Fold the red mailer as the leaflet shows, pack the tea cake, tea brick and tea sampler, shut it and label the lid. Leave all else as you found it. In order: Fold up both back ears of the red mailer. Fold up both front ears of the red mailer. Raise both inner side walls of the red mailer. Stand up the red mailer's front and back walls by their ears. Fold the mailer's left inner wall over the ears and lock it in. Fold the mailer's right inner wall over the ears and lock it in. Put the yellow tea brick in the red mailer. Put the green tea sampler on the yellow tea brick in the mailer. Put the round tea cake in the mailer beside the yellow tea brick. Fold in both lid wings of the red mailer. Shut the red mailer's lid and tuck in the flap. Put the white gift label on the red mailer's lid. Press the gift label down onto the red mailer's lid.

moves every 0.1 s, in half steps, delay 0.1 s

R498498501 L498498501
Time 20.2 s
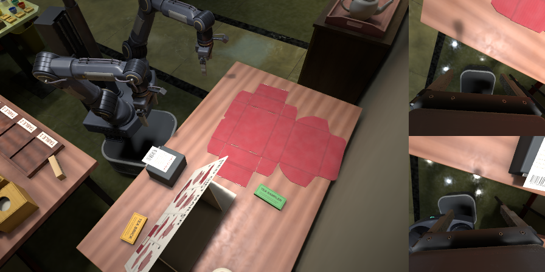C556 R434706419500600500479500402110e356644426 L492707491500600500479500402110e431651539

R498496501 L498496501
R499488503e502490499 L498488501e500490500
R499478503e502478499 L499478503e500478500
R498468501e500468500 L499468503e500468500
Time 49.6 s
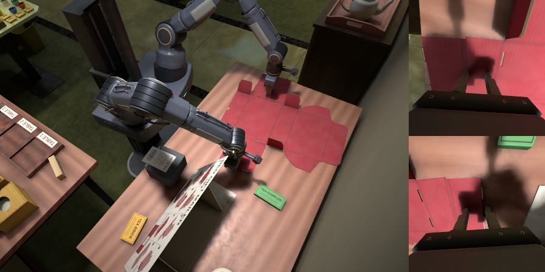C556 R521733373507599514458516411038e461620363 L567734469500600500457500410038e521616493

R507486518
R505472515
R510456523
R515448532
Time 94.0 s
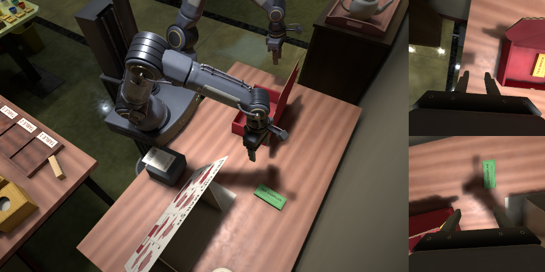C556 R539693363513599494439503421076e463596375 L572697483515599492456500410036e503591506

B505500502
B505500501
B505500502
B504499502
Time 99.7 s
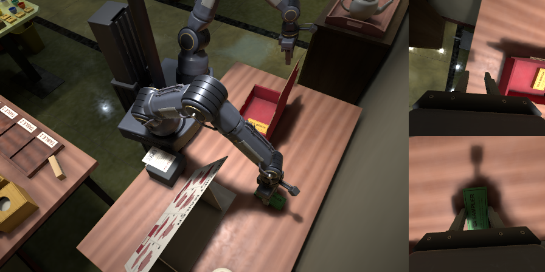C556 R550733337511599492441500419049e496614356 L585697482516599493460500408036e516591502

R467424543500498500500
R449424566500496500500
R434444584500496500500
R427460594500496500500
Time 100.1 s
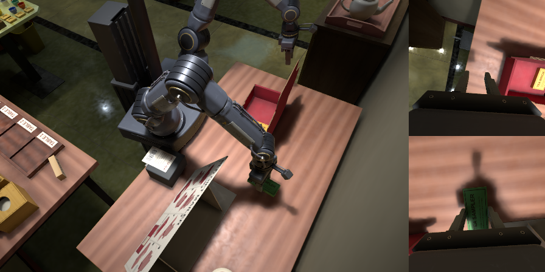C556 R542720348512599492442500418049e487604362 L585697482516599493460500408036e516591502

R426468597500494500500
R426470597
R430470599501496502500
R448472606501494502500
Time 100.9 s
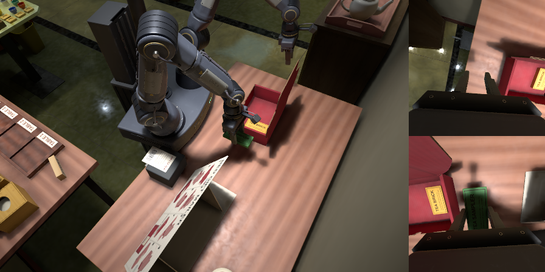C556 R524709392513599492448500414049e470588382 L585697482516599493460500408036e516592502

R574498597501496502500
R576498593500496500500e564526548
R572498591502494499500
R544498555
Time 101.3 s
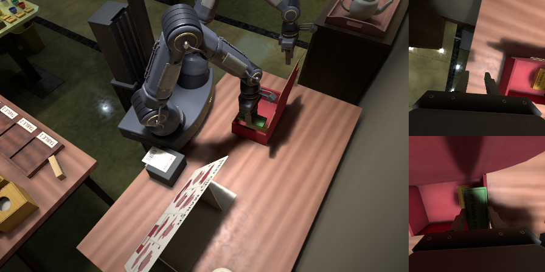C556 R540708413512599493451499413049e483592394 L585697482516599493460500408036e516591502

R513500518
R500498500
hold
hold
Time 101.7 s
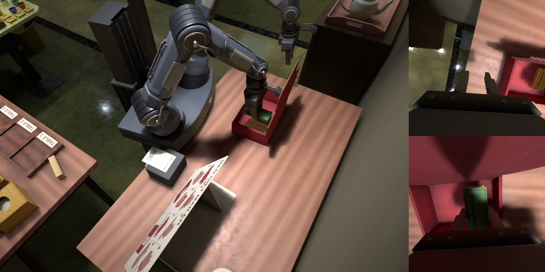C556 R544709418512599494452500412049e488595398 L585697482516599493460500408036e516591502

hold
hold
R498498497
hold
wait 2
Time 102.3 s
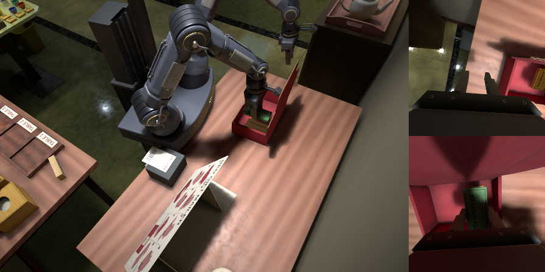C556 R544709418512599494452500412049e487594397 L585697482516599493460500408036e516591502

R500526497
R505556497
R507568495
R507564495
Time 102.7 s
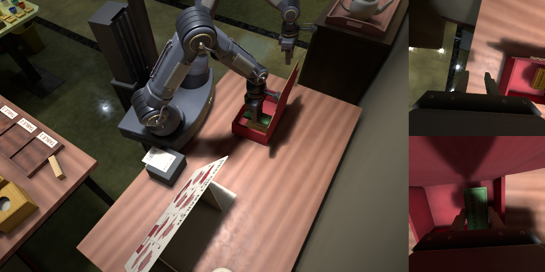C556 R545716417512599494452500412049e491597399 L585697482516599493460500408036e516591502

R502552496499500498500
R499540498
R497526500
R497516500500500500510
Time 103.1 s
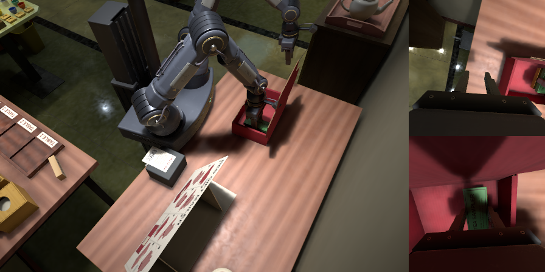C556 R546727417512599493452500412049e499603403 L585697482516599493460500408036e516591502

hold
R499500498
hold
hold
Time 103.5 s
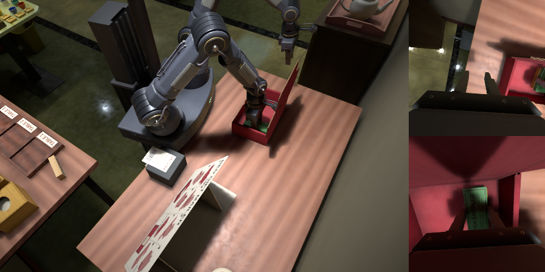C556 R546729417512599493452500412055e500604404 L585697482516599493460500408036e516591502

hold
R496490498
R490448493
R481404484500502500540
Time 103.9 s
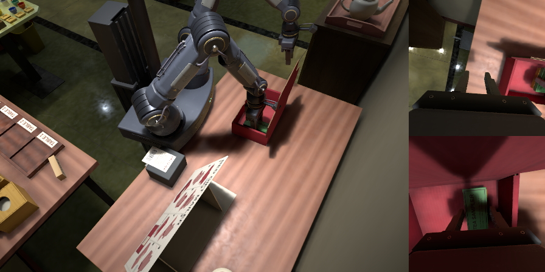C556 R546728417512599493452500412059e500604404 L585697482516599493460500408036e516591502

R464394457502514499540
R447416430500528500537
R441446410500536500500
R438468399500538500500
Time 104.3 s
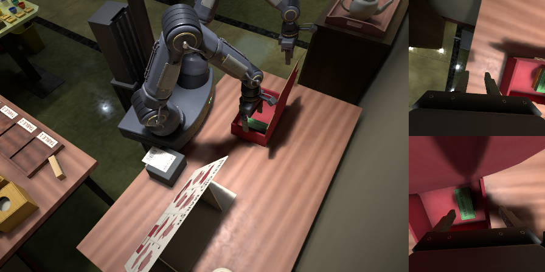C556 R538707406512599492441500419109e483592394 L585697482516599493460500408036e516591502

R438478392498540501500
R445480389500540503500
R465482382500540500500
R492486378500538500500
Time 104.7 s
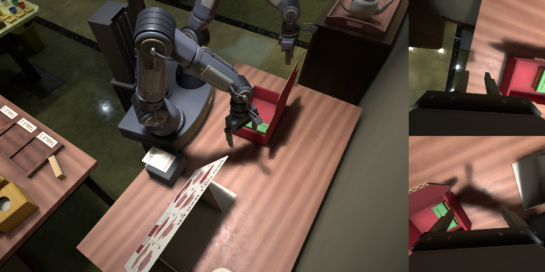C556 R526702382509599489420500440110e469587384 L585697482516599493460500408036e516591502

R527490383498538501500
R557494393498538501500
R572498397498538501500
R570500398499538498500
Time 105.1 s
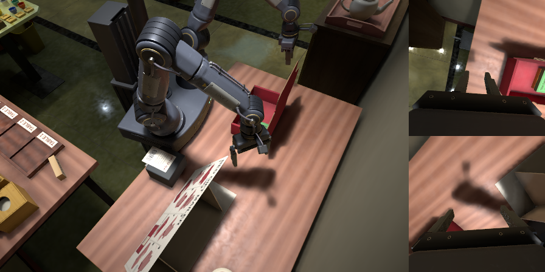C556 R533701358504599487406500465110e471589377 L585697482516599493460500408036e516591502

R551504390499538498500
R527508383499538498500
R495512379499540498500
R466514384499538498500
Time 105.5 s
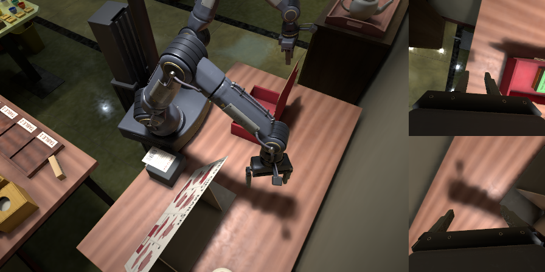C556 R543702334501599486400500493110e485597372 L585697482516599493460500408036e516591502

R447514388500538500500
R442516391500538500500
R439518391499538498500
R438518392499538498500
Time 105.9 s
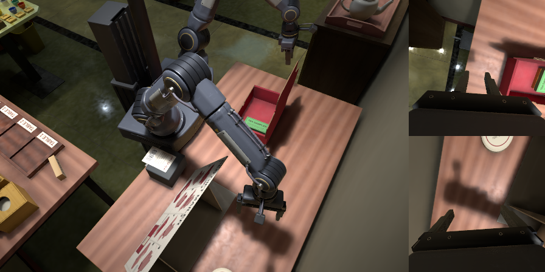C556 R532706309497599487403500522110e486602362 L585697482516599493460500408036e516591502

R436520393500538500500
R436524396500538500500
R434528397498538501500
R435532402497538500500
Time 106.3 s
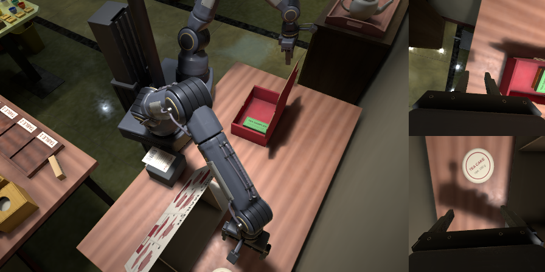C556 R519711286493599489413500549110e487610351 L585697482516599493460500408036e516591502

R431536404499538498500
R435536412500534500500
R456524445500522500500
hold
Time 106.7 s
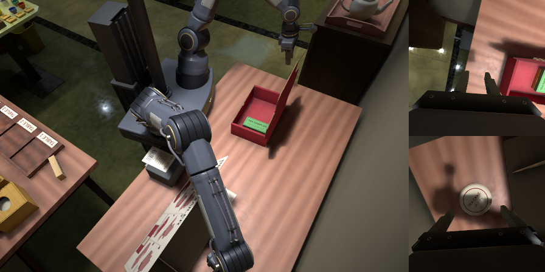C556 R506718268490599490428500569110e486623338 L585697482516599493460500408036e516591502

hold
hold
hold
hold
hold
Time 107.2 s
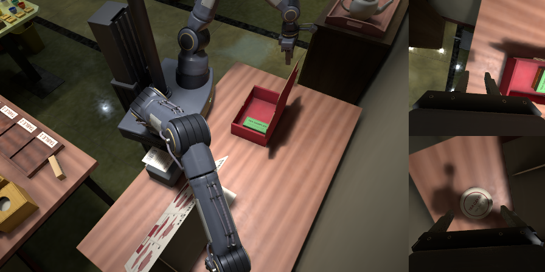C556 R504719266490599491430500571110e486625336 L585697482516599493460500408036e516591502

R501496504
hold
hold
hold
R498536497
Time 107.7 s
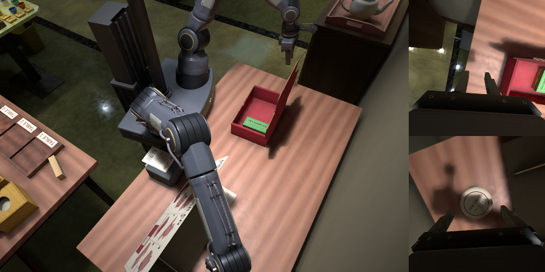C556 R505719266490599490430500571110e486624337 L585697482516599493460500408036e516591502

R495568493
R495566493
R499542498
R500524503
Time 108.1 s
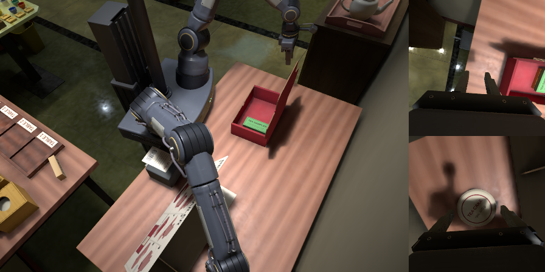C556 R504728265490599491430500571110e487631334 L585697482516599493460500408036e516591502

R498514504500500500486
R498504501
hold
hold
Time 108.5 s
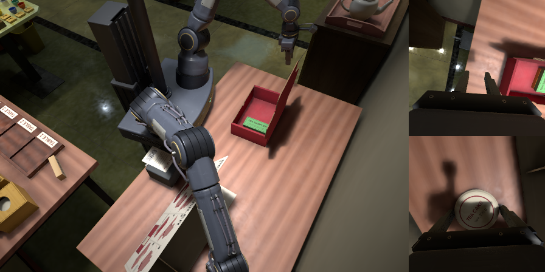C556 R504734265490599491430500571103e488633333 L585697482516599493460500408036e516591502

R501490504
R509448513499496498500
R519404526499488498497
R535396549500478500497
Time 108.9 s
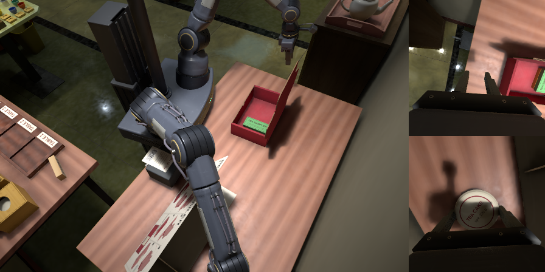C556 R505730266491599490429500570099e487630334 L585697482516599493460500408036e516591502

R550410570500472503497
R558434589500468500497
R561456599500468500500
R561472606500468500500
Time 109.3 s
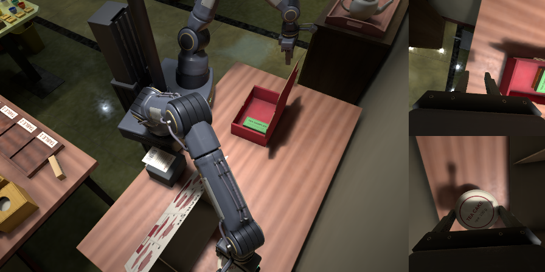C556 R515711279493599488417500555099e486614346 L585697482516599493460500408036e516591502

R559480607500468500500
R561484609500468500500
R561486609501468502500
R561486609501468502500e502480540
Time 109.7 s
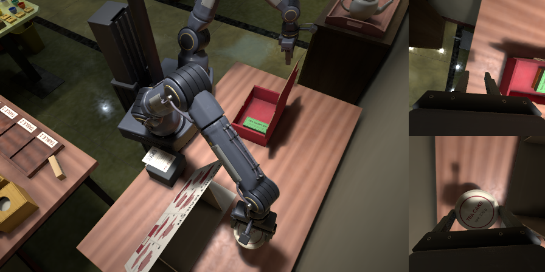C556 R528706302496599486406500534099e487605359 L585697482516599493460500408036e516591502

R559486610502468499500e501482539
R552484610502468499500e503482542
R544484613500468500500e501482543
R516488619500468500500
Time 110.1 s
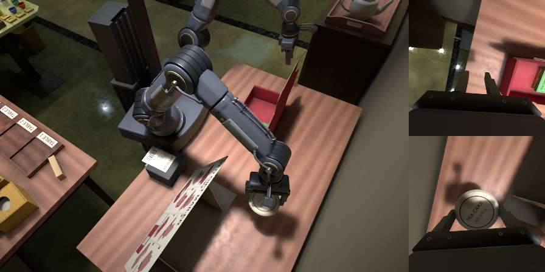C556 R541704326499599486401500510099e487600368 L585697482516599493460500408036e516591502

R483492618500468500500
R449494608502468499500
R426496599502468499500
R414498593500468500500
